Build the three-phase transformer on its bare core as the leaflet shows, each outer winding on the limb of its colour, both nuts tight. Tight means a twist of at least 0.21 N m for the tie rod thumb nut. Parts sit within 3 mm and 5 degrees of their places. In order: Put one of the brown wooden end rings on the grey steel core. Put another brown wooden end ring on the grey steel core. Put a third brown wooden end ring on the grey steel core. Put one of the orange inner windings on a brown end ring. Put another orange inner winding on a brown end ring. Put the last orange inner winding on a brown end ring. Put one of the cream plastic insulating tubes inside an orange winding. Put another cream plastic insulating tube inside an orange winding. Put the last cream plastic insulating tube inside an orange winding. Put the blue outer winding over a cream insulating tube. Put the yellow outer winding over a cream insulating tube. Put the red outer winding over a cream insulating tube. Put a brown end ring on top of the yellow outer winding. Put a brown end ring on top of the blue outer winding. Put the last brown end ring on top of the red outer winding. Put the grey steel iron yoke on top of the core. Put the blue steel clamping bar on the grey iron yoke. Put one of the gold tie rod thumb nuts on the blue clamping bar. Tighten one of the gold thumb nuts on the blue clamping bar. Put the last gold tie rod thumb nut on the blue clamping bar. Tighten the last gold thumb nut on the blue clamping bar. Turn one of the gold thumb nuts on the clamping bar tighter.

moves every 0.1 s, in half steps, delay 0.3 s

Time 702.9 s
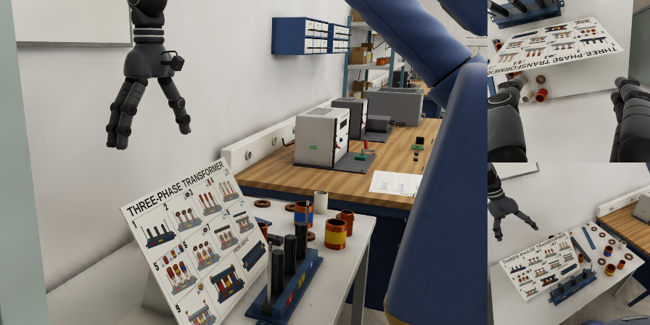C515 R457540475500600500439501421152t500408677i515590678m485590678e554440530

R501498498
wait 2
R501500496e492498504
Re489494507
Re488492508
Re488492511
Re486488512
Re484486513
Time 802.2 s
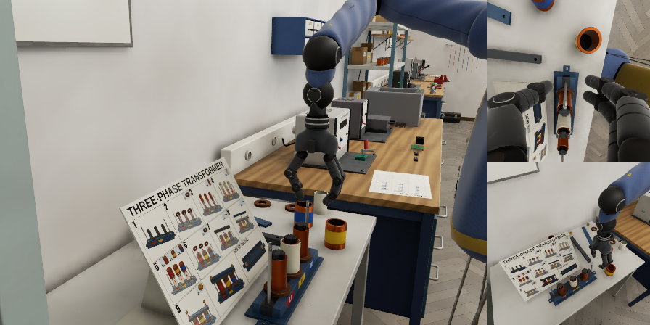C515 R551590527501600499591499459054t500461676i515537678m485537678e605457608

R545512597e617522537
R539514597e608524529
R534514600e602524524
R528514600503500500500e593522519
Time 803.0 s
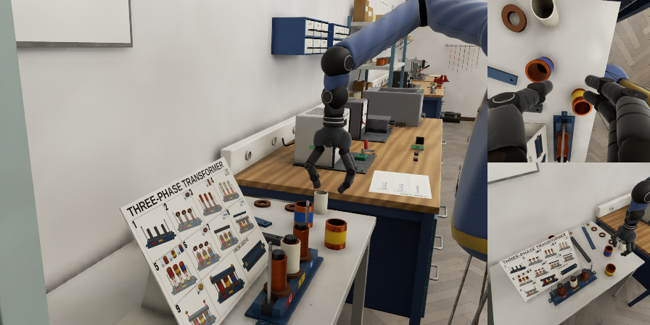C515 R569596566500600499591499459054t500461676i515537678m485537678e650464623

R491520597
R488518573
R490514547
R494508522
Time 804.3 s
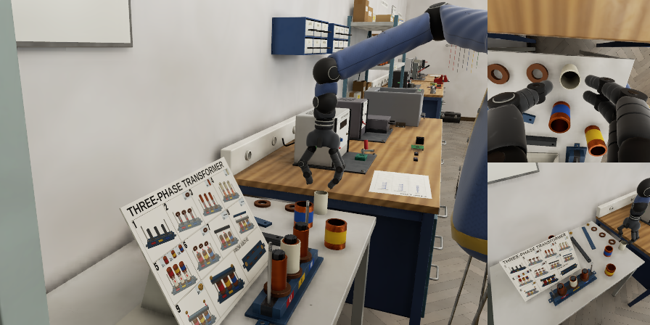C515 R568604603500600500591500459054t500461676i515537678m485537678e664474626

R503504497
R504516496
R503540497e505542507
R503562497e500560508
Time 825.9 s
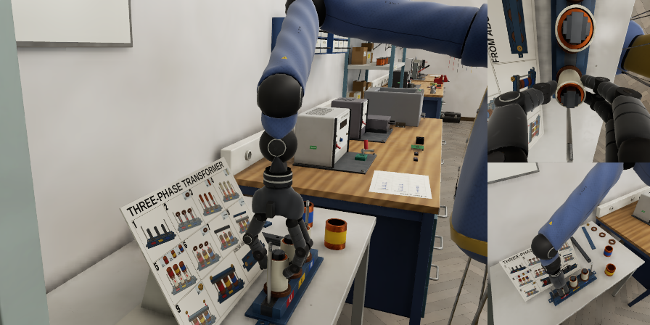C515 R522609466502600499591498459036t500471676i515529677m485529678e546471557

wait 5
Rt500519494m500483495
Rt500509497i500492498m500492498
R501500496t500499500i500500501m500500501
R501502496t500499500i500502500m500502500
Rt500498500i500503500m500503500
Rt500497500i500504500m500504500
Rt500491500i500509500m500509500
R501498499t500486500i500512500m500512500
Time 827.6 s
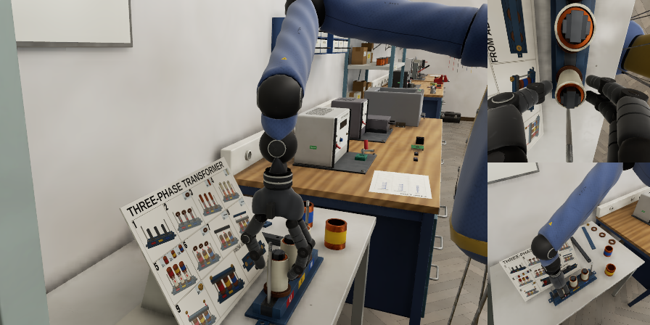C515 R522609466502600500591498459060t500458676i515541678m485541678e546471557

Rt500500501i500501500m500501500
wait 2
R500482497
R500456497
R509432508
R521420527
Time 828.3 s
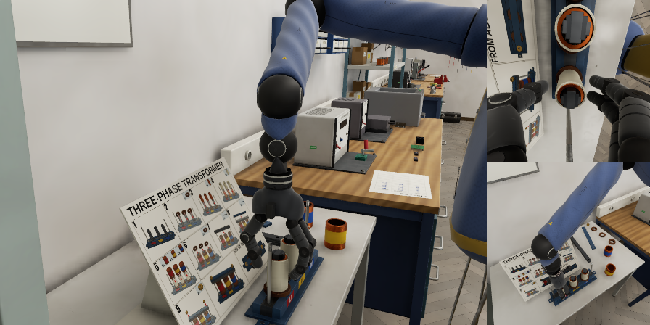C515 R522609466502600500591498459068t500454677i515545678m485545678e546471557

R536426553e557442559
R548446575e569450575
R555466589
R554480596
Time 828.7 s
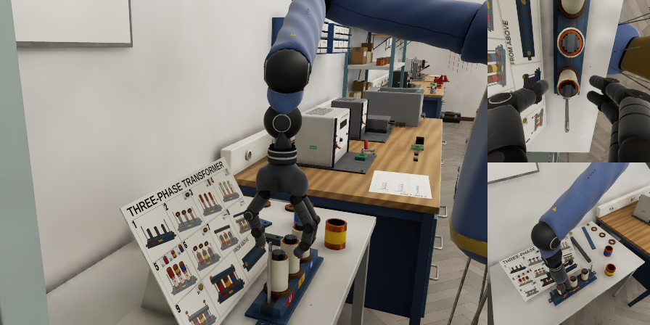C515 R524598468501600500591499459068t500454677i515545678m485545678e550463561

R551492599
R548498602e588496584
R545500602e592496580
R540504603501500501500e596502578
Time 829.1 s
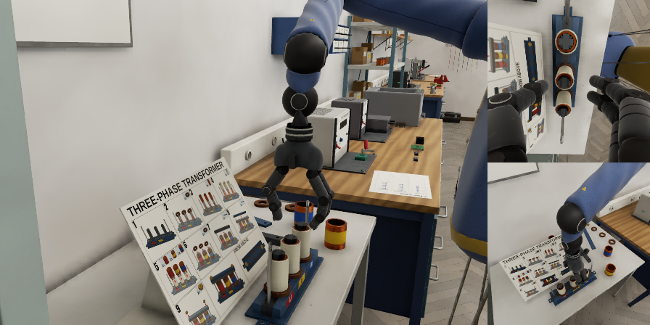C515 R535589489501600499591499459068t500454677i515545678m485545678e566455577

R534508603e598510574
R531510606e599512570
R529512606e598514564
R524514605e597516557
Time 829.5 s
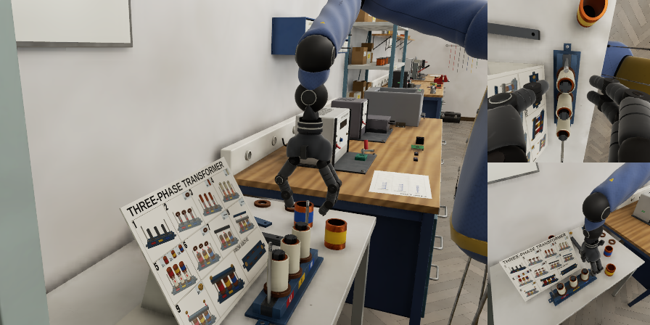C515 R544590511500600499591499459068t500454677i515545678m485545678e585454595

R520516607e595520553
R516516608e593518546
R512518610e586520539
R507522609e581520535
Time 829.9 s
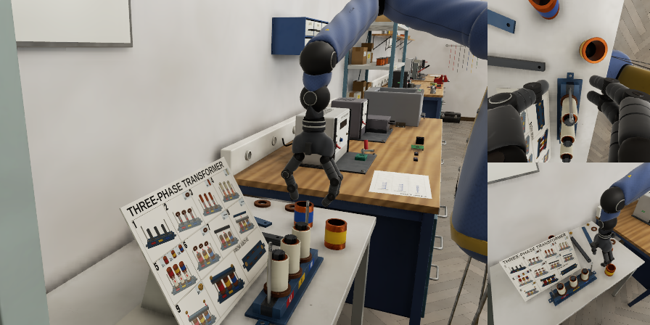C515 R549593531501600499591499459068t500454677i515545678m485545678e605457608

R503522605
R502524603503500503500
R499524588e557554527
R499524564e544554523
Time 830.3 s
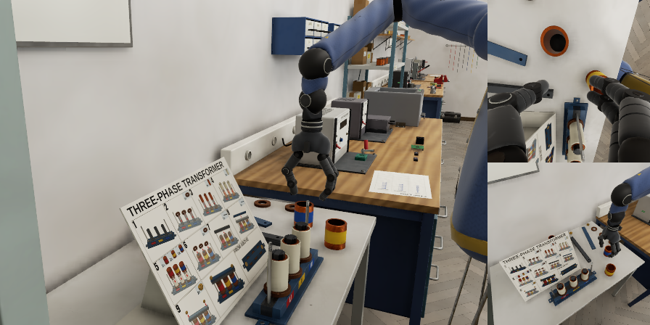C515 R551598557501600499591499459068t500454677i515545678m485545678e623461617

R501518535503500500500e519534512
R498506511
hold
hold
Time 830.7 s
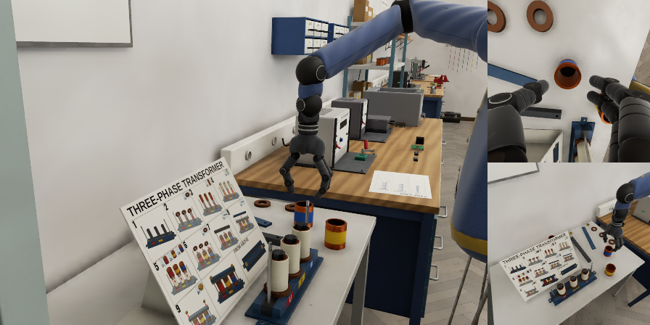C515 R551603573500600499591500459068t500454677i515545678m485545678e635469622

hold
R501504496
R500516494
R498542493
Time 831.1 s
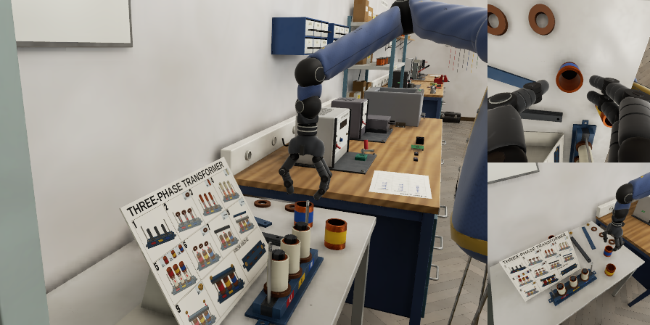C515 R551604575500600500591500459068t500454677i515545678m485545678e635470622

R500562494
R501564496
R501548499e497546506
R501522496e507532507
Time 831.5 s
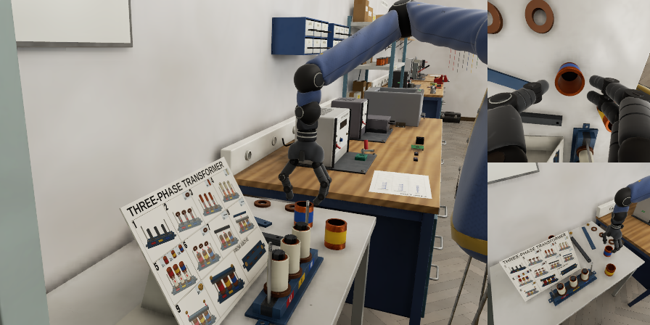C515 R551610574500600500591500459068t500454677i515545678m485545678e634473622

R503506497
hold
hold
hold
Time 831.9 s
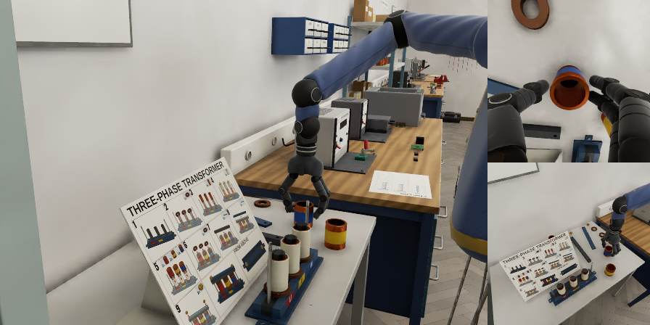C515 R551619575500600500591500459068t500454677i515545678m485545678e632481623

R500498497
Rt500509500i500492500m500492500
Rt500503499i500498500m500498500
Rt500513498i500490499m500490499
Rt500505500i500495500m500495500
Rt500500501m500495500
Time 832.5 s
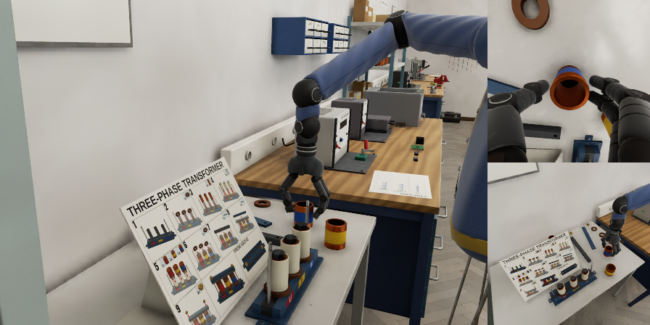C515 R551619575500600500591500459065t500456677i515543678m485543678e632481623

Rt500505499i500496499m500496499
Rt500516496i500488498m500488498
Rt500526492i500482496m500482496
R500484497m500482496
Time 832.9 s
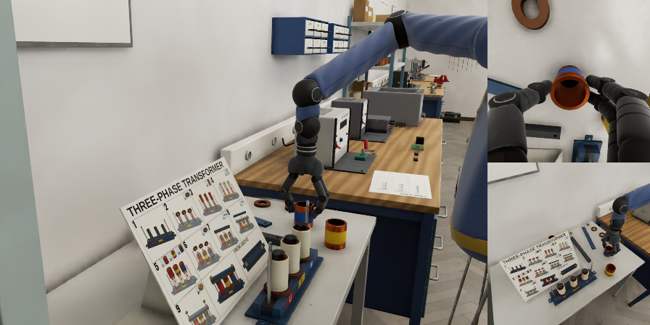C515 R551619575500600500591500459054t500461677i515538678m485538678e632481623

R501462496i500482496
R499434489t500521494i500483496m500483496
R496408475t500520495i500484497m500484497e510450495
R492400458t500519495i500485497m500485497e494448489
R488406441t500518495i500486497e481448485
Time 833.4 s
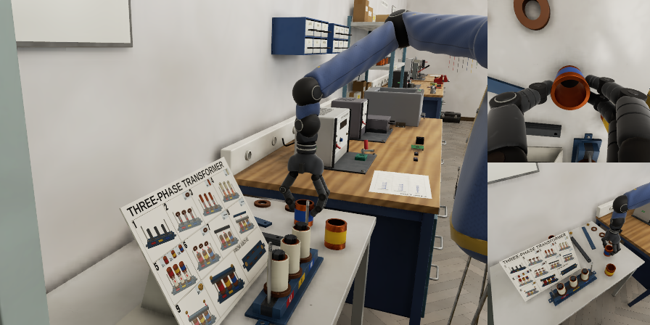C515 R551616575500600500591500459050t500464676i515537678m485536678e633480623

R486416429t500517495m500486497e472452483
R486420423t500517496e462458479
R485424417t500516496i500487497m500487497e456460477
R485428414e452458473
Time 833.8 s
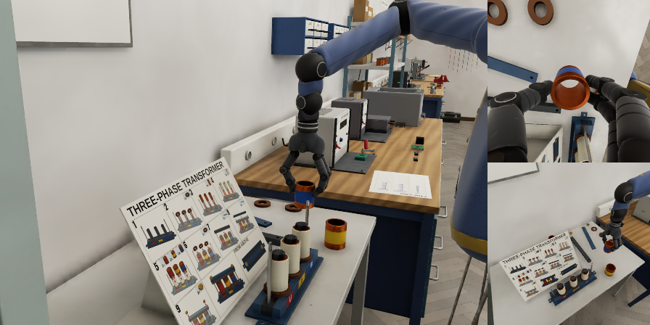C515 R550600569499600500591501459050t500464676i515537678m485537678e632469621

R485436409e450458472
R485436406e449458467
R485444406e444464466
R483448402e440466462
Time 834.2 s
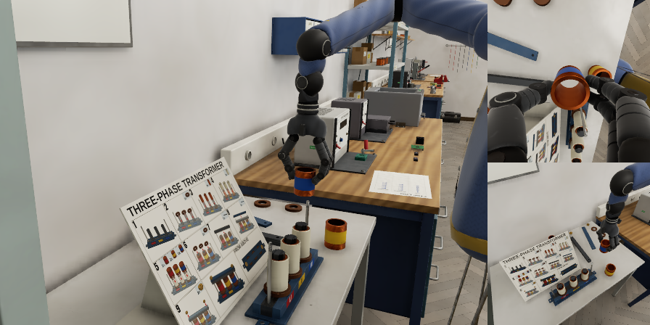C515 R547583551500600501591501459050t500464676i515537678m485537678e623459616

R483458399e434470460
R483468396e430478456
R483488396e424492456
R485516400e417512455
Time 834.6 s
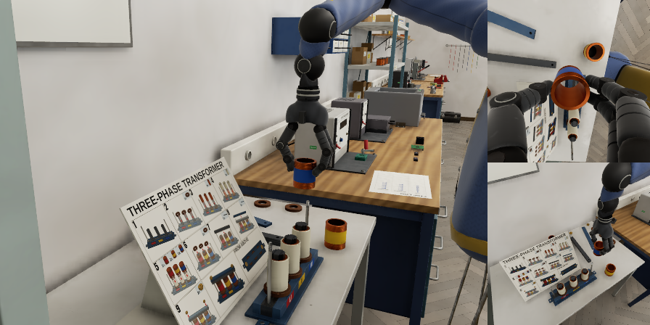C515 R544572532499600501591501459050t500464676i515537678m485537678e610450608

R488548420e423536466
R493574448e439556481
R497580473e459562495
R501566493e481552507
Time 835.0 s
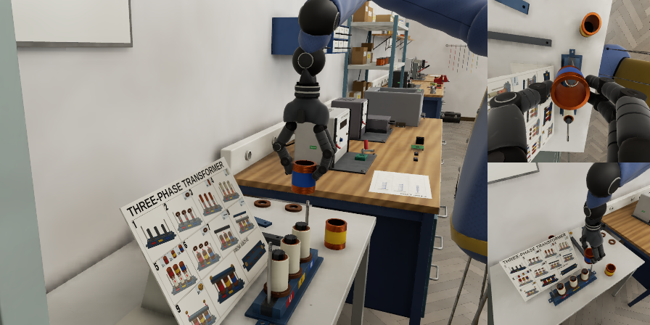C515 R540570511500600501591501459050t500464676i515537678m485537678e592447597

R503540497e493534507
hold
hold
hold
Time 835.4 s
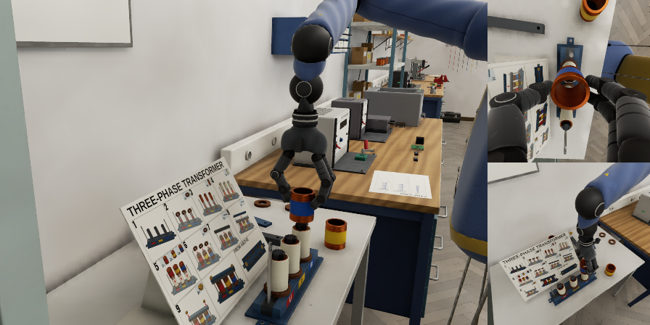C515 R539586504500600501591500459050t500464676i515537678m485537678e581458593

R500496497
R499500499
R500504500499500499500
R501506499
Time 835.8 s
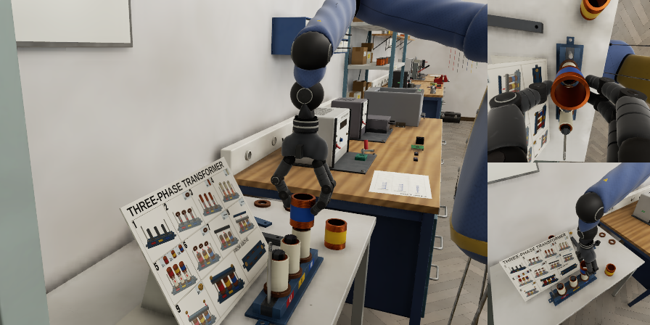C515 R539588504500600500591500459050t500464676i515537678m485537678e580460593

R501506499
R501506496
R501506496
R501504496
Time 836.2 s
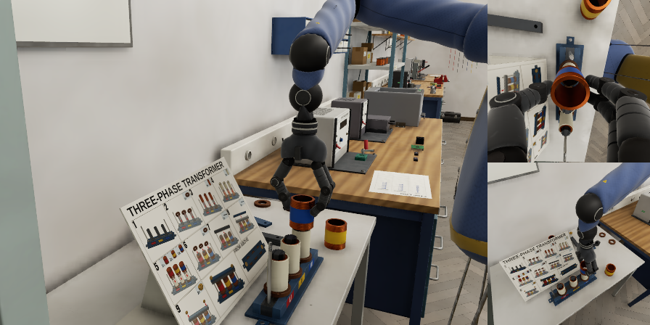C515 R539590504500600500591499459050t500464676i515537678m485537678e581461594

hold
hold
hold
R500518497
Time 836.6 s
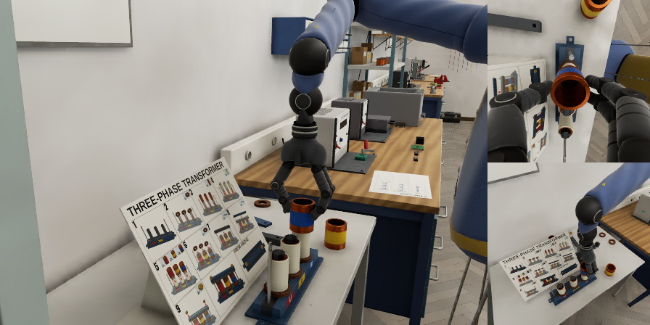C515 R539591504500600500591499459050t500464676i515537678m485537678e580463594

R500544497
R500562500e486548501
R500562500
R501552499
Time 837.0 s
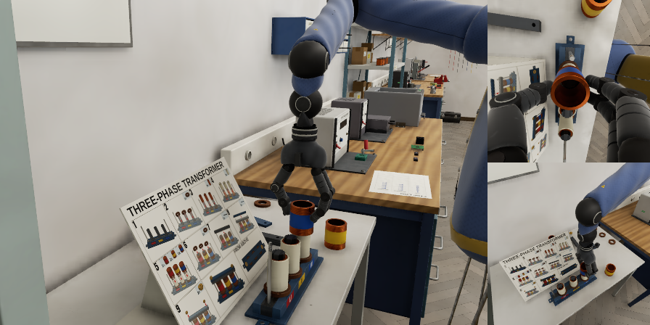C515 R539595504500600500591499459050t500464676i515537678m485537678e580464594

R501536496
R500516497
hold
hold
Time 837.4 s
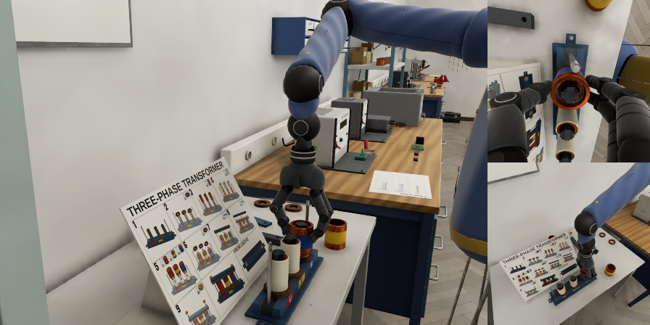C515 R539607504501600499591499459050t500464676i515537678m485537678e576474594

Rt500508498i500494499m500494499
Rt500501500i500499500m500499500
Rt500499500i500502500m500502500
Rt500498500i500503500m500503500
R500500497t500497500i500504500m500504500
Rt500492500i500507500m500507500
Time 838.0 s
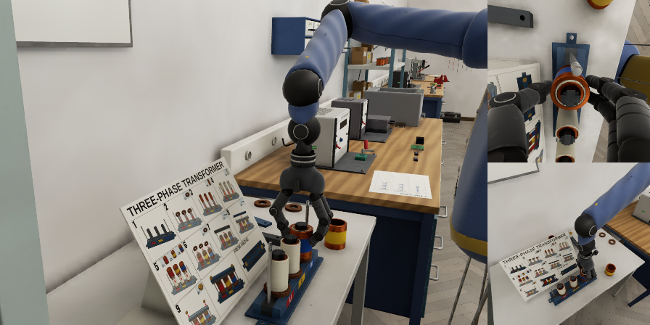C515 R539609504500600499591499459054t500462677i515538678m485538678e576476594

Ri500505500m500505500
hold
hold
hold
hold
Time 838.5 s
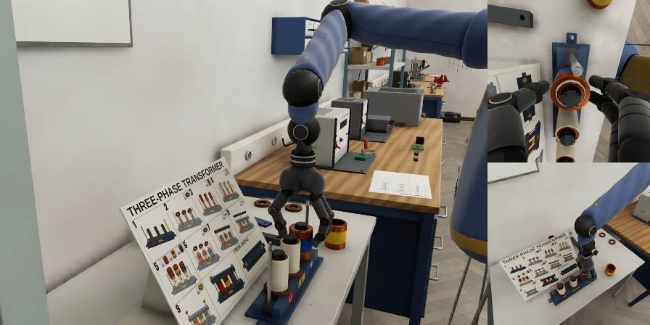C515 R539609504500600499591499459067t500455677i515544678m485544678e576476594

hold
R501484499
R500460497
R504434504e525452509
R512418513e539438513
R521430540e563446532
R527464572
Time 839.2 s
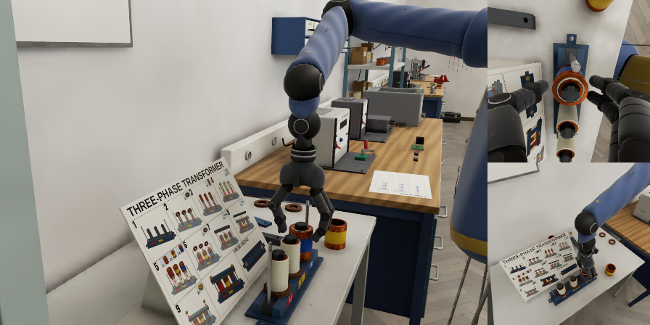C515 R539605505500600500591500459068t500454677i515545678m485544678e577474594

R529494596
R529510606
R534518600e598514555
R549524587
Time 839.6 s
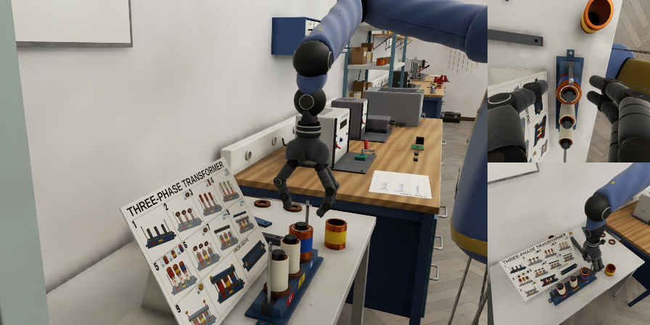C515 R543593516500600500591500459068t500454677i515545678m485544678e589463600

R570526563
R588528536
R586528512e563526529
R566526498503500500500e538522518
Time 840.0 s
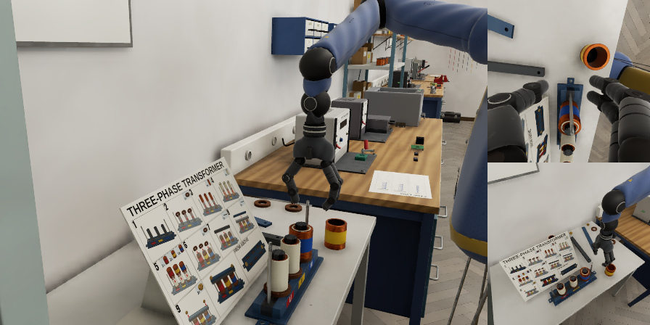C515 R552597536500600499591499459068t500454677i515545678m485544678e609466612

R539516492e520516510
R517508493e512510505
hold
hold
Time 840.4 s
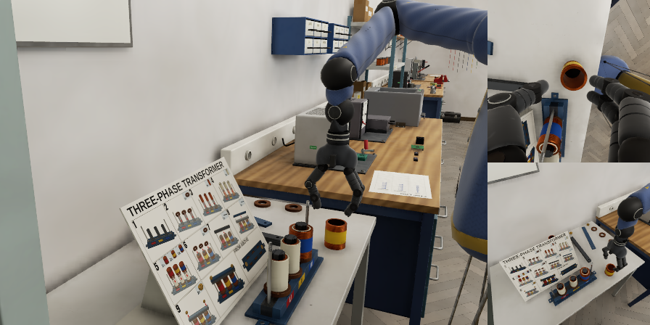C515 R566603539500600500591500459068t500454677i515545678m485544678e622471619

hold
R501504496
R501518496
R501544496
R501564496
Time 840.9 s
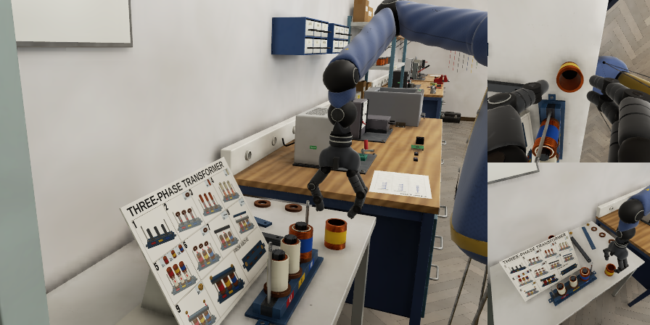C515 R568604539500600500591500459068t500454677i515545678m485544678e623472619

R501564496e490550505
R501548496e495536503
R503524497
hold
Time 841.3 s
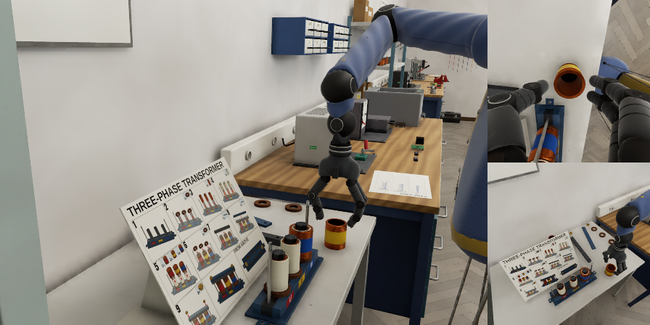C515 R568612539501600500591500460068t500454677i515545678m485544678e620479619

hold
hold
Rt500504500i500496500m500496500
Rt500511500i500489500m500489500
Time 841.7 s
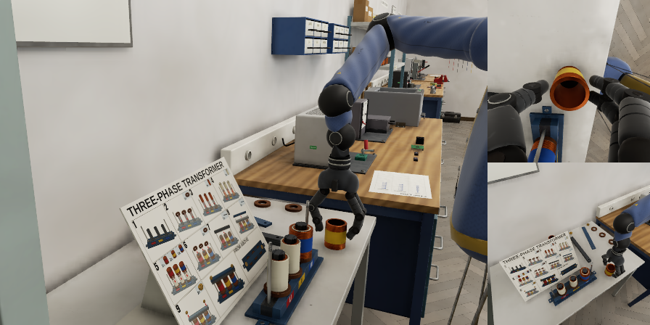C515 R569619539500600500591500460068t500454677i515545678m485544678e618484619

R500498497t500508499i500494499m500494499
Rt500502500i500498500m500498500
Rt500502500i500499500m500498500
Rt500513497i500490498m500489498
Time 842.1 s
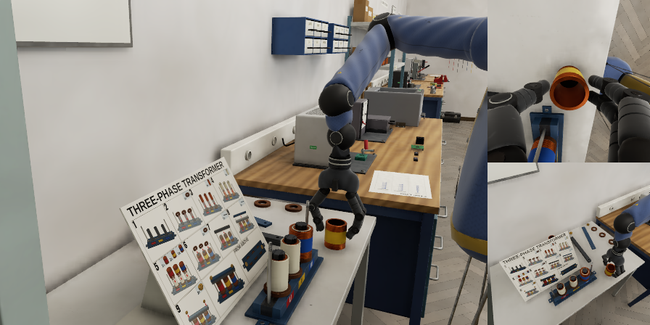C515 R569619539500600500591500460060t500458677i515541678m485541678e619484619

Rt500524494i500481496m500481496
Rt500529491i500478495m500477494
R500492497t500526492i500481495m500480495
R500472497t500524493i500482496m500481495
R500446494t500521494i500484496m500483496
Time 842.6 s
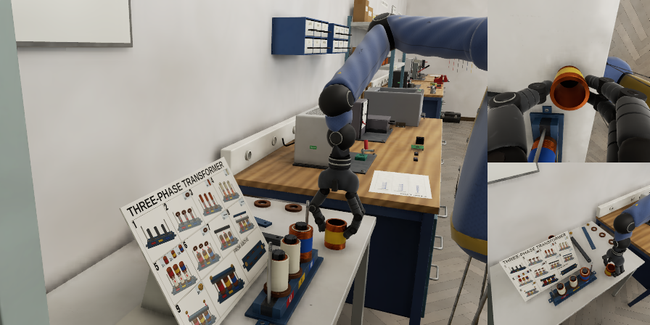C515 R569619539500600500591500460050t500463676i515536677m485536678e619484619

R498418490t500519495i500485497m500484497e520444499
R498398482t500518495i500486497m500485497e515428495
R495394463e499424486
R491402447t500517496i500487498m500486497e477428477
